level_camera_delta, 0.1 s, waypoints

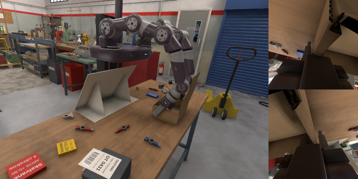R 168 424 745, -46 86 22, -54 -7 -84, 36. L 298 436 934, -34 88 34, -54 11 -83, 18. Base. Camera 463, 3 36 93, 100 -7 0

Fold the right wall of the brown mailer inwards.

R498500498500500500494 L498505502503500504498 B501500500
